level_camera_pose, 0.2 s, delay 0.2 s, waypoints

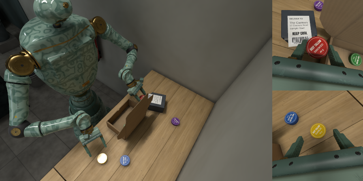R -186 905 261, 39 72 -57, -83 -1 -57, 84. L 84 859 602, 60 72 -36, -52 0 -86, 58. Base. Camera 977, 3 79 61, 100 -4 0
R453726315539572443417499443084 L521715401560572464448500414058 B500500500

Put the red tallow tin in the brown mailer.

R453726315539572443418500443084 L500715384554572457438499421049
